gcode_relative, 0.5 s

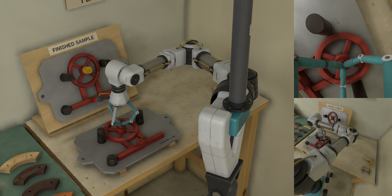R 520 -105 47, 0 0 -100, 20 -98 0, 3, tips 0 -6 165, 8 4 167, -7 4 167. Base. Camera -320 1039 1141, 44 -71 -55, -86 -51 -2

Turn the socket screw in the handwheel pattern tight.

G91 G1 X-0.7 Y0.8 Z-1.1 A-0.4 B-0.2 C40.0 S9.1
M100 (thumb) 0.0 -5.5 0.9
M100 (index) 5.2 3.6 1.2
M100 (middle) -5.1 3.0 1.2
